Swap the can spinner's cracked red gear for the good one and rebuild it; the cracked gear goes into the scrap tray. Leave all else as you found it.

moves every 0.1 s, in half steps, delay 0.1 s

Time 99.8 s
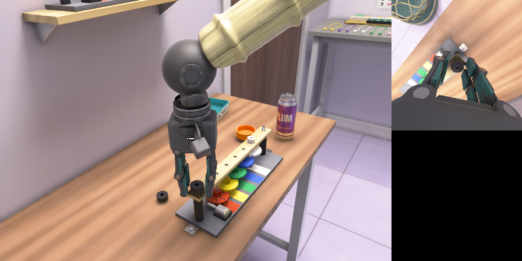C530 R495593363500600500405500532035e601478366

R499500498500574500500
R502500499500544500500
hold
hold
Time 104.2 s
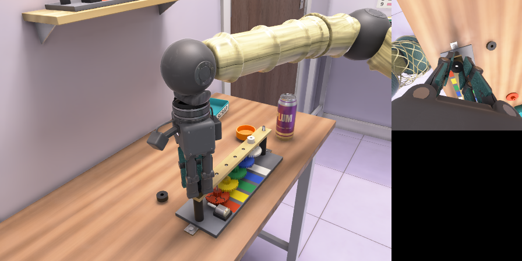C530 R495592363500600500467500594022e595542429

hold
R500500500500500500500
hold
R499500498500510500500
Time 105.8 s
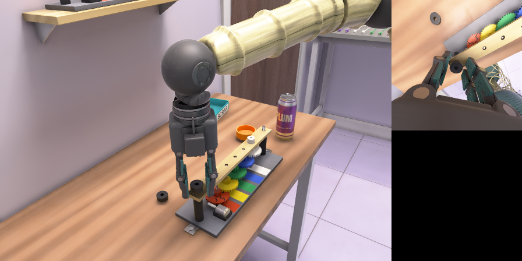C530 R495593363500600500599500487035e600520419

R499498498500608500500e508456471
R500500500500608500500
R500500500500608500500e507450465
R500498500500606500500e507452463
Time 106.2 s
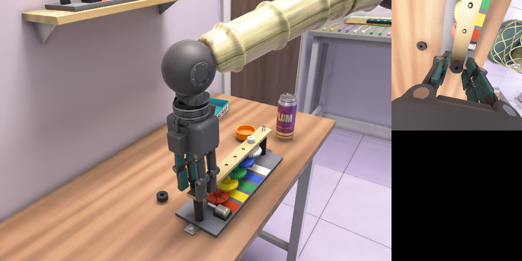C530 R495593363500600500559500419035e602509412

R500500500500606500500e506452457
R500498500500608500500e506450450
R501496497500608500500e505448448
R501498497500606500500
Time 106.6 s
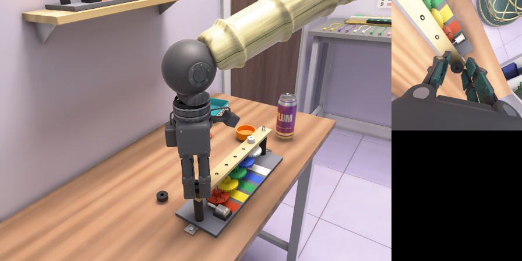C530 R495593363500600500482500402035e603498402

R500500500500606500500e502450439
R500500500500608500500
R500500500500608500500e499454432
R500498500500606500500
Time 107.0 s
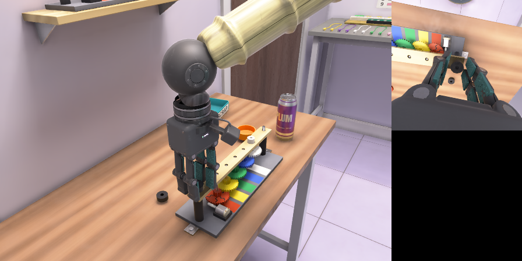C530 R495593363500600500417500445035e603487388

R500498500500606500500e495460422
R500498500500606500500
R500500500500606500500e492466415
R499500498500600500500
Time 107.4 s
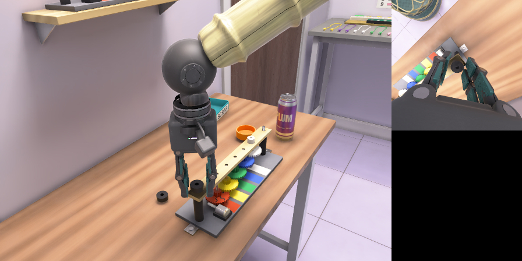C530 R495593363500600500402500522035e602479370

R500500500500584500500e492480430
R500498500500560500500
R500498500500530500500
R500500500
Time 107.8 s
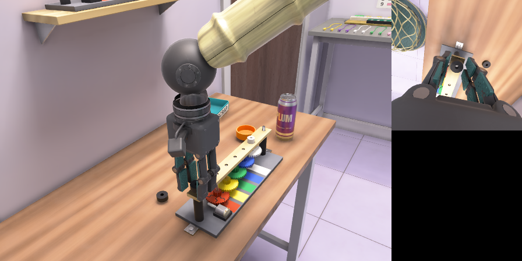C530 R495593363500600500423500563035e601476359

hold
R500500500500498500465
hold
hold
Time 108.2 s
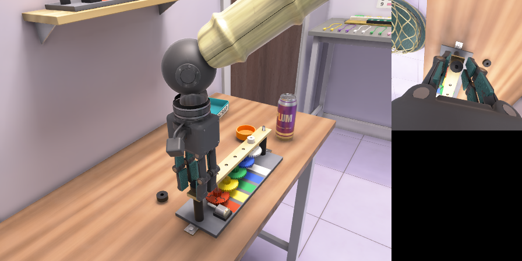C530 R495593363500600500422500563024e601476359

hold
hold
R500500500
R500500500500490500500
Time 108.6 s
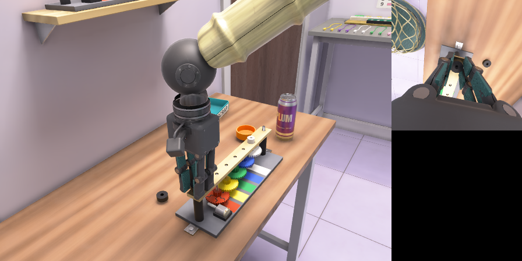C530 R495593363500600500422500563022e601476359

R500500500500466500500
R500500500500438500500e508514557
R500500500500412500500
R500500500500398500500e510530589
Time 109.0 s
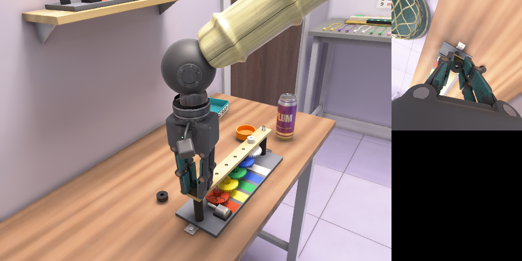C530 R495593363500600500403500524022e602479369

R500500500500394500500
R500500500500394500500e507542588
R502500499500394500500
R502500499500394500500e503548578
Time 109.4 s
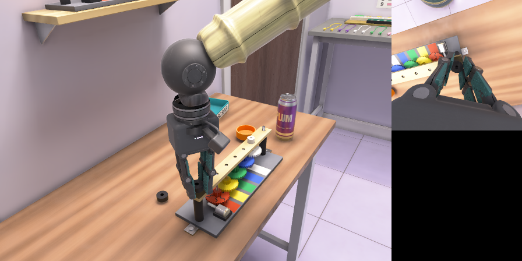C530 R495593363500600500415500447022e603487387

R502500499499392498500
R502500499499392498500e498552570
R502500499499394498500
R502500499499394498500e495554558
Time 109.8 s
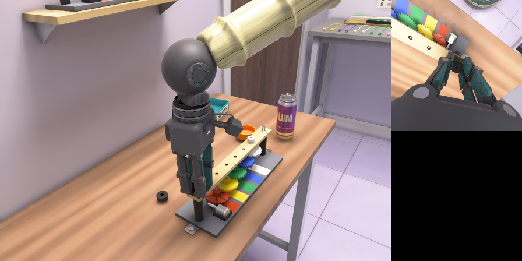C530 R495592363500600500479500402022e603498402

R502500499500392500500
R502500499500392500500e494554550
R502500499502394499500
R502500499500394500500e490552540
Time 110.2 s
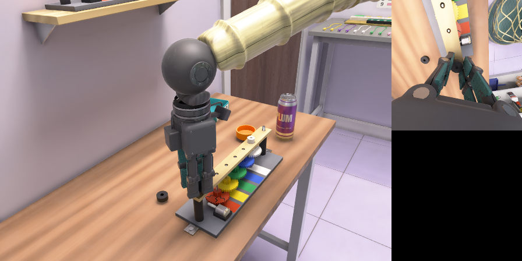C530 R495592363500600500557500418022e602509412

R500500500500392500500
R500500500502392499500e490552534
R500500500502394499500
R500500500500394500500e491548527
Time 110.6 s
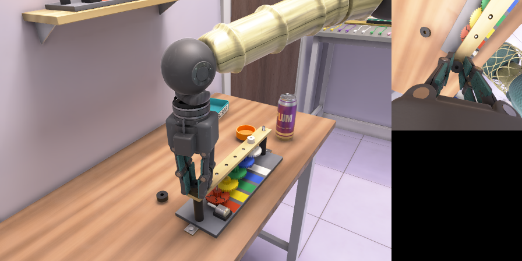C530 R495592363500600500599500484022e600520420

R500500500500392500500
R500500500500392500500e492546523
R500500500500394500500
R500500500500394500500e490542517
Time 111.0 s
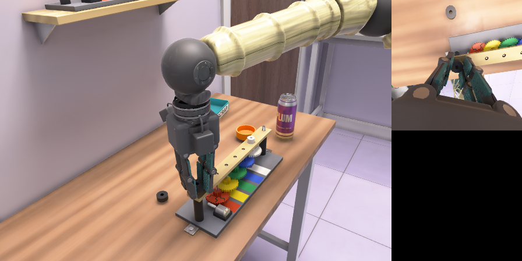C530 R495592363500600500580500560022e598529424

R500500500500392500500e490544517
R500500500502392499500e489542515
R500500500502392499500
R500500500500400500500e491534510
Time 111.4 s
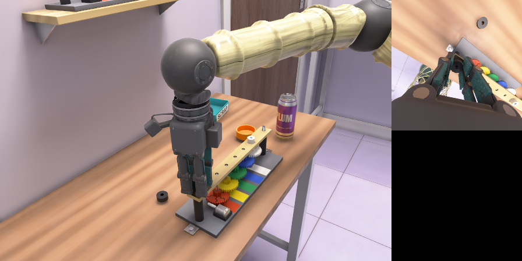C530 R495592363500600500511500599022e596538428

R500500500500416500500
R500500500502440499500
R500500500503470501500e499508503
hold
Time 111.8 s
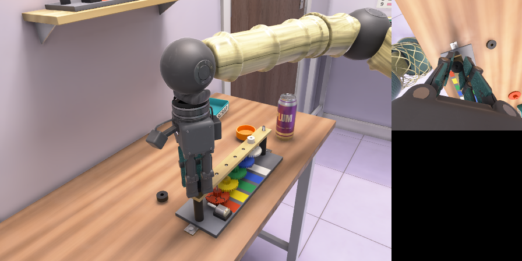C530 R495592363500600500467500594022e595543429

hold
R500500500500500500513
hold
hold
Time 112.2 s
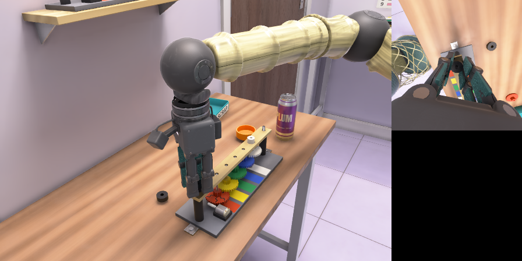C530 R495592363500600499466501594034e595543429

hold
R501500497503502501500
R499500498500522500500
R499500498500550500500e503486497
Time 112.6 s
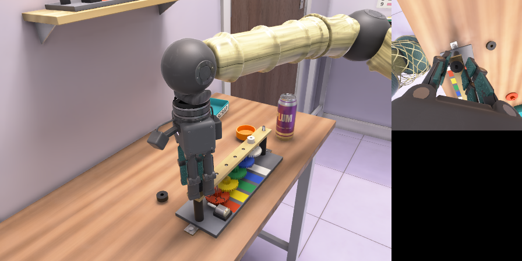C530 R495592363500600500472500596035e595542429

R500500500500576500500
R500500500500594500500e509468490
R502498499500604500500e510464487
R502500499500608500500e510462487
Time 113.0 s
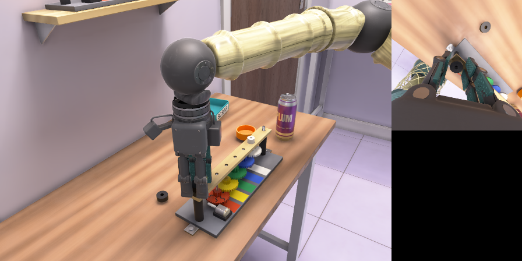C530 R495593363500600500537500593035e597536427

R500498500500608500500e509460486
R499498498500608500500e509460484
R500500500500608500500
R500498500500606500500e512456480
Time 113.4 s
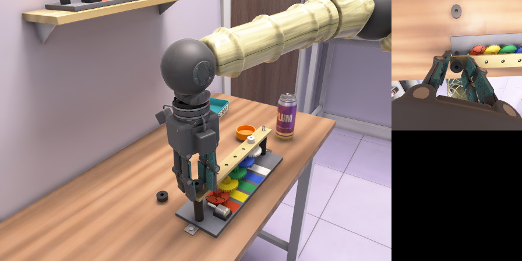C530 R495593363500600500593500537035e599526423

R500498500500606500500e509458479
R500500500500608500500e507456475
R500498500500608500500e509454473
R499498498500608500500
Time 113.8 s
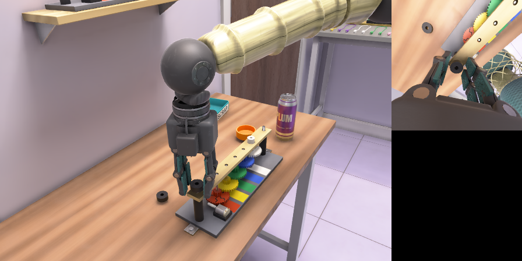C530 R495592363500600500591500458035e601517418

R500500500500608500500e508452467
R500498500500606500500
R500498500500606500500e508452460
R499498498500606500500
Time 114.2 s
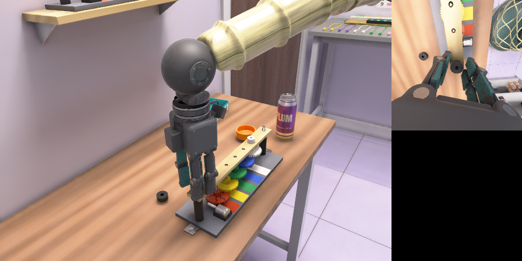C530 R495592363500600500533500405035e603506410

R499500498500608500500e505450453
R500498500500608500500
R502500499500606500500e504450445
R502498499500606500500e502452441
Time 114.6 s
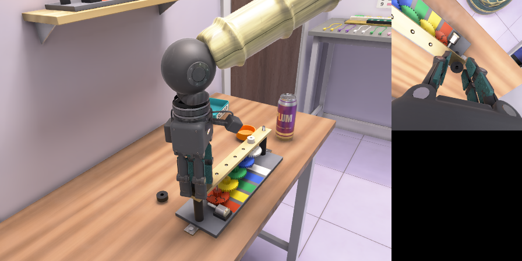C530 R495592363500600500454500411035e603495398

R500498500500608500500e500452435
R500498500500608500500
R500500500500606500500e497456423
R500500500500606500500e495462422
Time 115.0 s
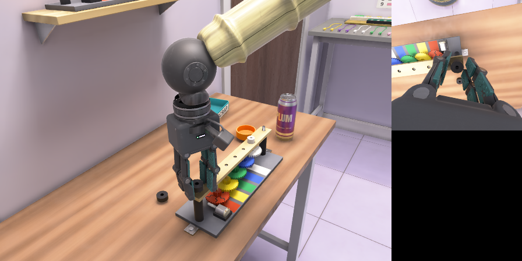C530 R495592363500600500404500472035e603485383

R500498500500606500500e493464419
R500498500500606500500
R499498498500592500500e491474424
R500500500500574500500
